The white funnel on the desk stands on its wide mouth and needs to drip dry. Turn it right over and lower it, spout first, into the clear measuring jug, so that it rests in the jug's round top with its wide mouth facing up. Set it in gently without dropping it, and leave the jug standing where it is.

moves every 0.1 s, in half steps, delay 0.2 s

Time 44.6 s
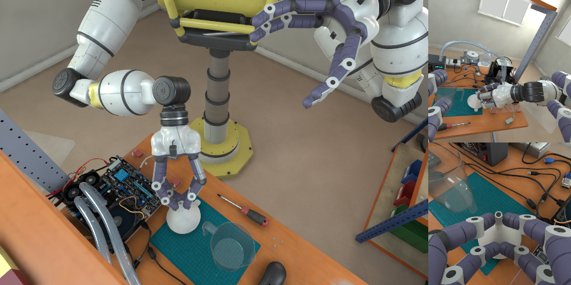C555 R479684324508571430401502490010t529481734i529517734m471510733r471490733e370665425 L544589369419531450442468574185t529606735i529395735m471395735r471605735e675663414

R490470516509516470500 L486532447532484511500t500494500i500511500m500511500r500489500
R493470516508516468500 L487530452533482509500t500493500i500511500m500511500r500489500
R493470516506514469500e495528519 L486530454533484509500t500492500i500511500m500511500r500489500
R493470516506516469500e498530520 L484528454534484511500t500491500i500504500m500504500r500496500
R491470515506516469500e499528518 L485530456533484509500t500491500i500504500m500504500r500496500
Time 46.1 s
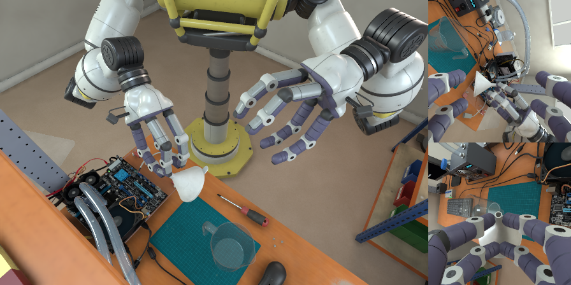C555 R473656338540564434439572533010t529481734i529517734m471510733r471490733e367683439 L531614334425552460447416491129t529578734i529423735m471423735r471577735e653667401

R493464508507516471500 L481524479532486511500
R495464507507514471500e524528511 L482524484532486511500
R495464504506514469500 L480524485530486509500
R495464504506516469500 L477522485533486509500
R497464505506516469500 L477520488533486509500
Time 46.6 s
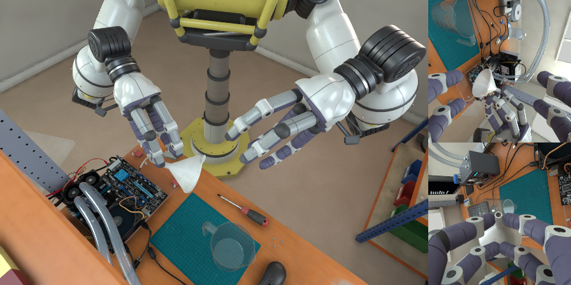C555 R471645340548556432467583545010t529481734i529517734m471510733r471490733e371689442 L526621328424556468458419458134t529580734i529420735m471420735r471580735e645669398

R498466504506516469500 L480520491532486511500e469512494
R498466501506516469500 L478520492530486509500e469516497
R500464500506514472500 L472520494528488509500
R502464499504512476500 L468518495523490507500
R504466499503510485500 L465518495515492506500
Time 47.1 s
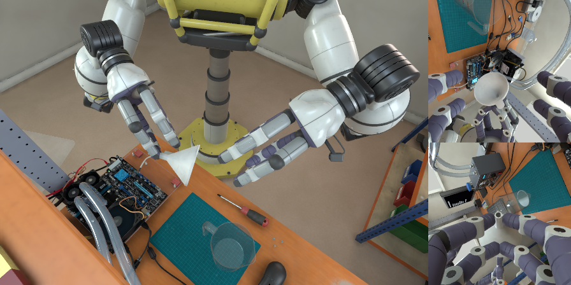C555 R470635341553546429499585553010t529481734i529517734m471510733r471490733e379696444 L520627326422558476472434430134t529580734i529420735m471420735r471580735e637672396

R506468501501506489500 L463514496507496502500
R504480499 L476510499
hold
R500500500500500500500
R501500502
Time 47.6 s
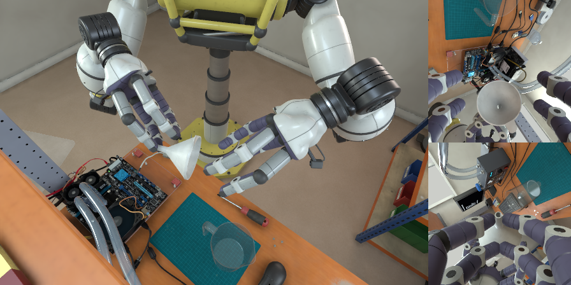C555 R471627341554541426514582556010t529481734i529517734m471510733r471490733e385696442 L512631325421558480478443421134t529580734i529420735m471420735r471580735e630673395

hold
L497500500
L487506497501500502500
L475514494501502504500
L459520494502506506500
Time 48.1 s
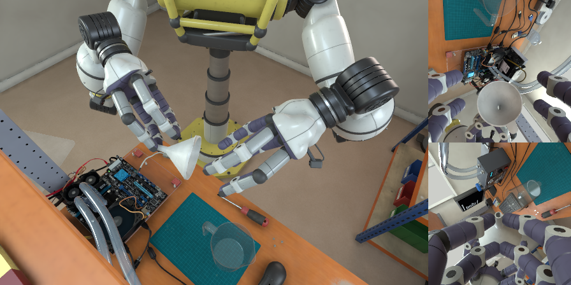C555 R471627341554541426514582556010t529481734i529517734m471510733r471490733e385696442 L511631325421558479479443421134t529580734i529420735m471420735r471580735e630674395

L452520495501508507500t500491500i500505500m500505500r500495500e463520502
L456514499t500485500i500511500m500511500r500489500
L463508504500500503500t500488500i500511500m500511500r500489500
L474502506i500511500m500511500r500489500
L481500505t500490500i500512500m500512500r500488500
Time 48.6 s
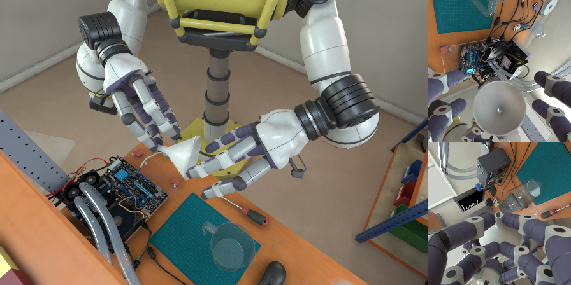C555 R471627341554541426514582556010t529481734i529517734m471510733r471490733e385696442 L501635324418555484477443421121t529571735i529425735m471425735r471575735e623677395

L490500503t500490500i500512500m500504500r500496500
L496498501t500489500i500512500m500499500r500501500
Lt500488500i500512500
Lt500500499i500501500m500503500r500497500
Lt500500499i500503498m500510499r500491499
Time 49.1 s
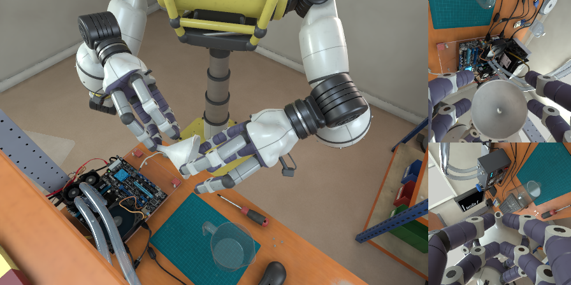C555 R471627341553541426514582556010t529481734i529517734m471510733r471490733e385696442 L497635325418555483478443421087t529556735i529443735m471432735r471567735e621677395

Lt500497499i500508498m500516499r500484499
Lt500492499i500512497m500519498r500481498
hold
hold
hold
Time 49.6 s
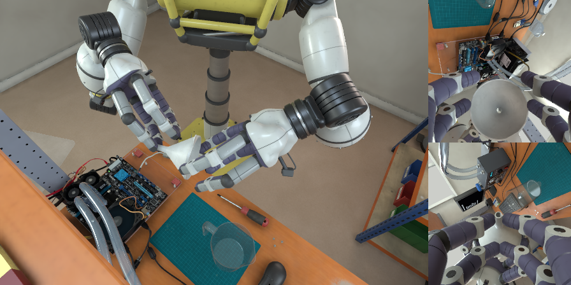C555 R471627341554541426514582556010t529481734i529517734m471510733r471490733e385696442 L497635325418555483478443421065t529547733i529457732m471433734r471566735e621677395

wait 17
R497500500t500511496i500484494m500486494r500515494
Rt500504499i500495498m500495498r500505498
Rt500499500i500501500m500501500r500499500
R494498502t500497500i500503500m500503500r500497500
R483496511t500495500i500504500m500505500r500495500e497502505
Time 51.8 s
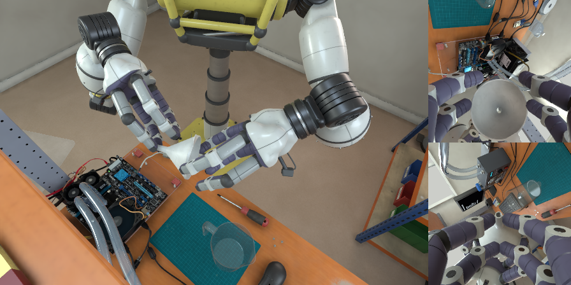C555 R471627341554541426514582556011t529481735i529518735m471510734r471489734e385696442 L497635325418555483478443421061t529546733i529459732m471433734r471565734e621677395

R471492518498500501500t500486499i500514499m500517500r500483500 L502500499
R465494520495496507500t500490500i500511500m500517501r500483501 L514496492
R467498516490490513500t500495500 L529494482499500498500
R475502510485484517500 L541488467495504491500
R485504510482480519500t500501500m500502500 L540484457491506482500
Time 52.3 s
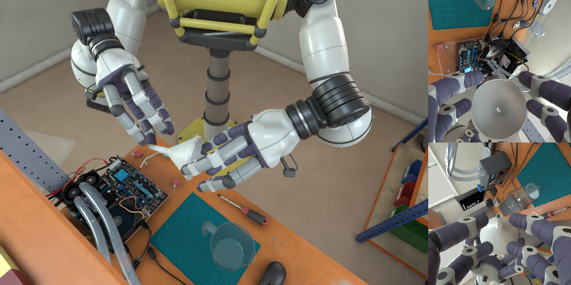C555 R465626345554540426511584553037t529468734i529530734m471527734r471473734e381697444 L499635324418555483478442421061t529546733i529459732m471433734r471565734e622677395

R487506506480478523500r500499500 L533482458484508474500e506430462
R488508504480478523500m500501500 L527484463481508469500
R490508503480478523500 L520484464481506467500
R490508503479478522500 L520484464481506467500
R487508503479478522500 L518484462479508468500
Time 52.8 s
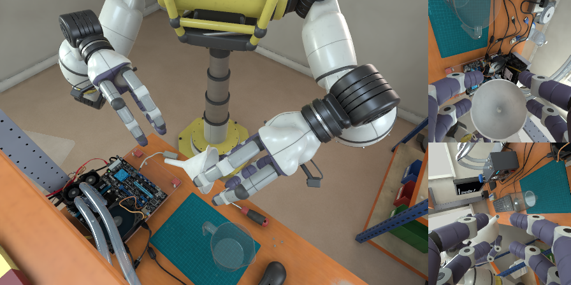C555 R461627347559540430481591536036t529469734i529531734m471530734r471469735e366694450 L509631312430569480459439432061t529546733i529459732m471433734r471565734e625659386

R488508502481480521500e467490514 L517486463479508468500
R490506500482480522500e469488509 L515486465479506468500
R489508499482478522500e469484509 L514488466479506468500
R486506498479478522500 L511488468478508469500
R487508497479480522500 L509492470479508468500e510428487
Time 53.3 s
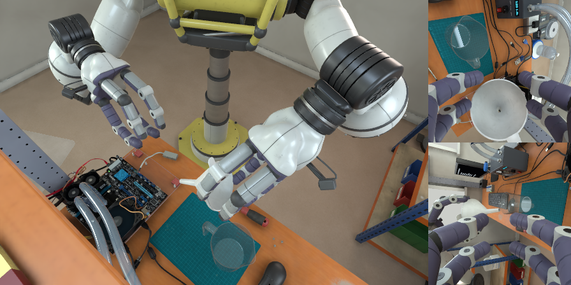C555 R458629348564541435456589512036t529469734i529531734m471530734r471469735e356690453 L514628302451582471436443448061t529546733i529459732m471433734r471565734e623640379

R490508498482480522500 L507496471479508468500e511428488
R489508496482480522500 L509496472479508471500
R488508494482480522500 L506500475479508471500
R489506493480480523500 L502502478479508471500
R489506493480480523500 L501504482479508471500
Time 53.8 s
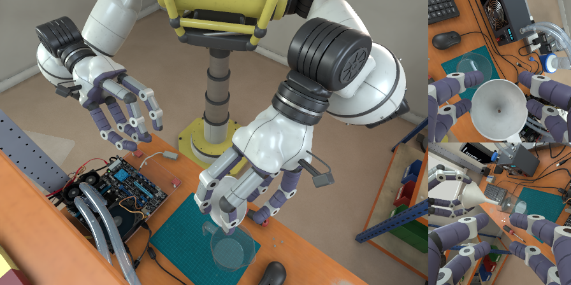C555 R456632347567543439439579489036t529469734i529531734m471530734r471469735e350686455 L517627294471587460419455462061t529546733i529459732m471433734r471565734e623626376

R491506492480478523500 L499508483479508471500
R490506490481480521500 L497512484481508469500
R488506489481480521500 L497514487481508469500
R491506489482480522500 L495516491481510469500
R492506486480480523500 L494524492479510471500e504468499
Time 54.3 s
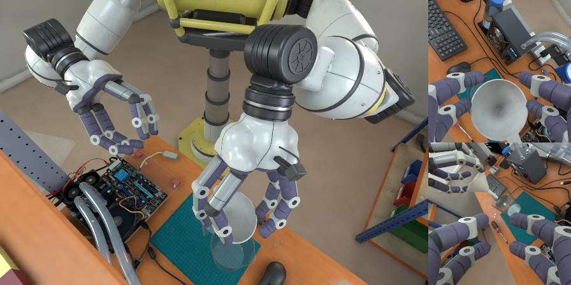C555 R453633345568547444429559462036t529469734i529531734m471530734r471469735e344680455 L519629288491583445406475476061t529546733i529459732m471433734r471565734e620618375

R493504488480480523500 L494534492478510469500e504468499
R491504489480480523500 L496542495482508471500
R493504485480480523500 L496564495488506482500
R493506482480480523500 L502580493494504492500
R495504484480480523500 L503580495499502498500
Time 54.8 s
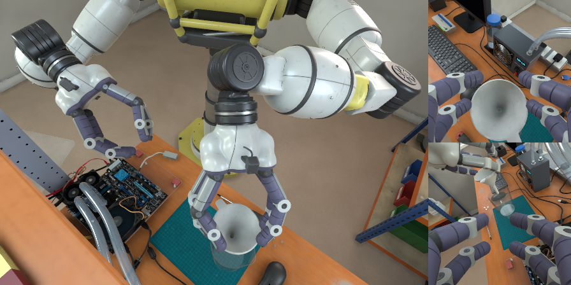C555 R451635341568553449429531437036t529469734i529531734m471530734r471469735e341672452 L518639285509571430401499487061t529546733i529459732m471433734r471565734e619614374

R495502484482482522500 L502562499
R495502484482484519500 L497548503
R499504483485486517500e507490487 L500536500
R501506482488488514500 L500522500
R503504482492492509500
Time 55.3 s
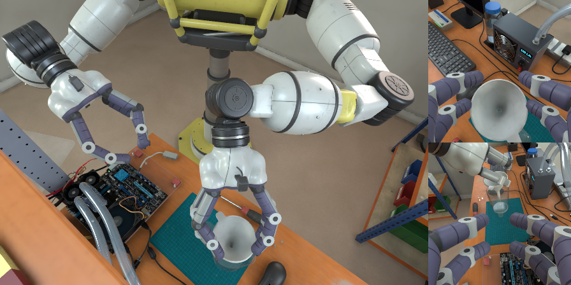C555 R450637337566557451436507423036t529469734i529531734m471530734r471469735e340667448 L518654284509570429401500487061t529546733i529459732m471433734r471565734e621621375

R501502489
R500502497498500501500
hold
hold
hold
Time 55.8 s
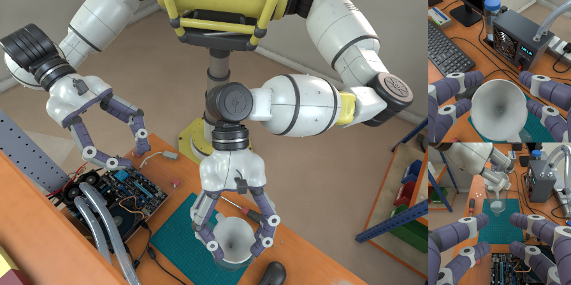C555 R450637334565559452441500420036t529469734i529531734m471530734r471469735e341666446 L518656284509571430401500488061t529546733i529459732m471433734r471565734e621622375

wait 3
L500502500
L500506500
L500510497
L500510497
L499510498
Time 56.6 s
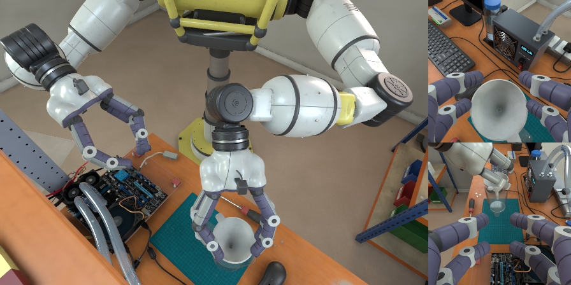C555 R450637334565559451440500420036t529469734i529531734m471530734r471469735e341666446 L518657284509571430401500488061t529546733i529459732m471433734r471565734e621623375

L500510500
L500510500
L500510500
L500512500
L500512500
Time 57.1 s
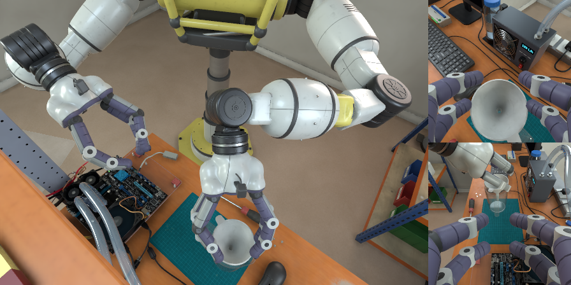C555 R450637334565559451440500420036t529469734i529531734m471530734r471469735e341666446 L518660284509571430401500487061t529546733i529459732m471433734r471565734e622624376

L502512499
L500510500
L500510500
L500510500
L500510500
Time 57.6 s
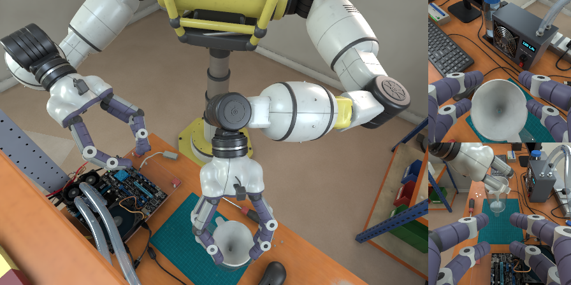C555 R450637334565559452440500420036t529469734i529531734m471530734r471469735e341666446 L518663284509571430401500488061t529546733i529459732m471433734r471565734e622626376

L500508500
L500506500
L500504500
L500506500
L500506500
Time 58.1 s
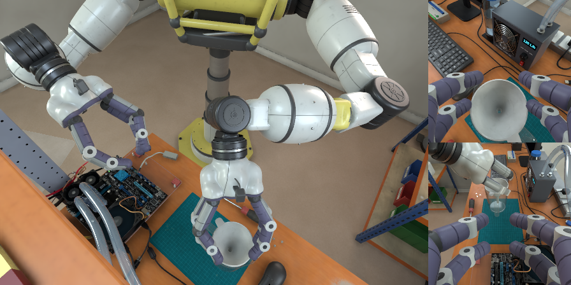C555 R450637334565559452440500420036t529469734i529531734m471530734r471469735e341666446 L518665284509571430401500487061t529546733i529459732m471433734r471565734e622627376

L500506500
hold
L500500500
hold
hold
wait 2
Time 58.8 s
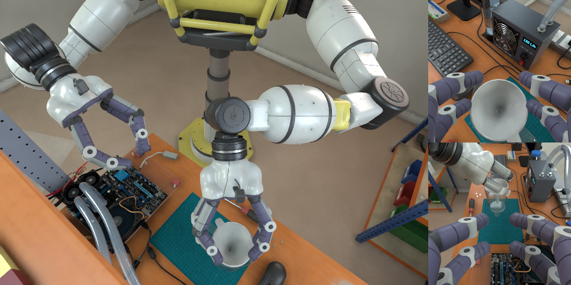C555 R450637334565559451440500420036t529469734i529531734m471530734r471469735e341666446 L518666284509571430401500488061t529546733i529459732m471433734r471565734e622627376

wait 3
Lt500506501i500494502m500512500r500489500
Lt500520502i500477503m500499500r500502500
Lt500531501i500465502m500489500r500513500
Lt500527501i500469501m500487500r500515500
Lt500515500m500488500r500513500
Lm500495500r500506500
Lr500501500
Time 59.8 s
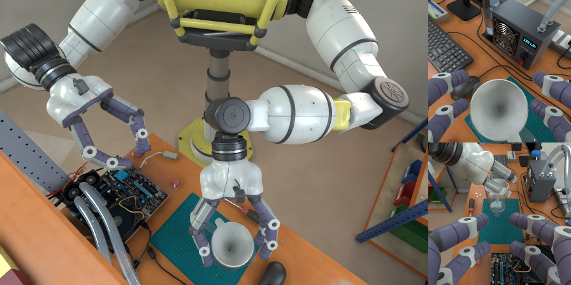C555 R450637334565559452440500420036t529469734i529531734m471530734r471469735e341666446 L518666284509571430401500488123t529575735i529427735m471425735r471575735e622627376

Lt500502500i500497500m500498500r500502500
L500490500t500508500i500492500m500493500r500507500
L500476503i500492500m500493500
L499458508
L497446515
L496434527
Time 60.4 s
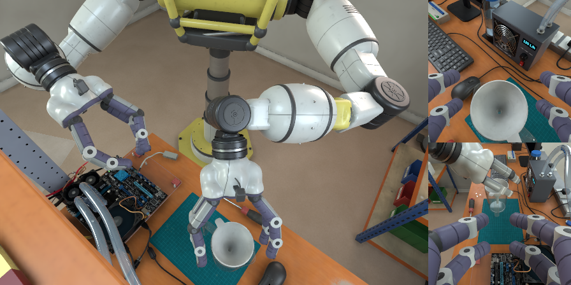C555 R450637334565559452440500420036t529469734i529531734m471530734r471469735e341666446 L518663284509571430401500488147t529587735i529414735m471414735r471586735e622626376

L493426536e498436494
L494424543e505424496
L493424549e500422497
Re500498500 L495434548e500424500
L495444542e498440501
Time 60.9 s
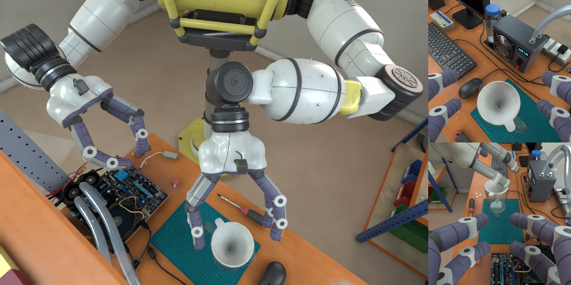C555 R450637334565559452440500420036t529469734i529531734m471530734r471469735e341666446 L517646292508570429401500488150t529588735i529412735m471413735r471587735e623613375

L496454534e496458501
L497470528e496466501
L498482514e497466503
L499492506
hold
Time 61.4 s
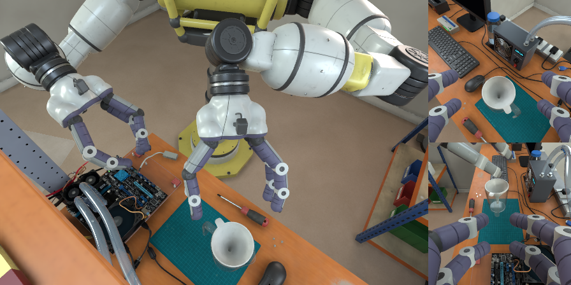C555 R450637334565559451440500420036t529469734i529531734m471530734r471469735e341666446 L516631303508570429401500488150t529588735i529412735m471413735r471587735e623597375

hold
hold
hold
hold
hold
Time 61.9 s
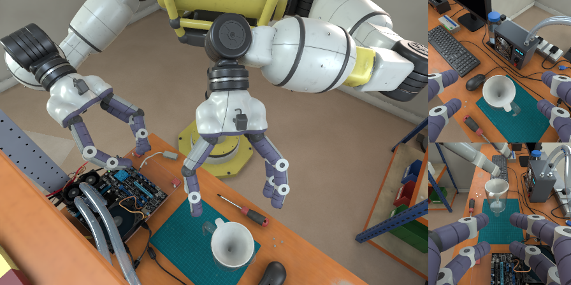C555 R450637335565559452440500420036t529469734i529531734m471530734r471469735e341666446 L516631303509571430401500488150t529588735i529412735m471413735r471587735e623597375

hold
hold
hold
hold
hold
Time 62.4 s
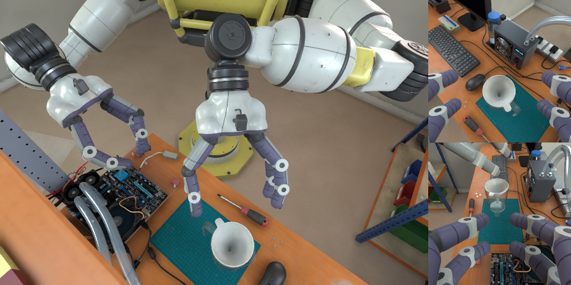C555 R450637334565559452440500420036t529469734i529531734m471530734r471469735e341666446 L516631303509571430401500488150t529588735i529412735m471413735r471587735e623597375

hold
hold
hold
hold
hold
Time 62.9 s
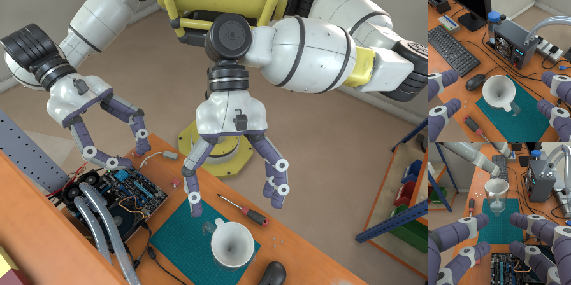C555 R450637334565559451440500420036t529469734i529531734m471530734r471469735e341666446 L516631303509571430401500488150t529588735i529412735m471413735r471587735e623597375

done
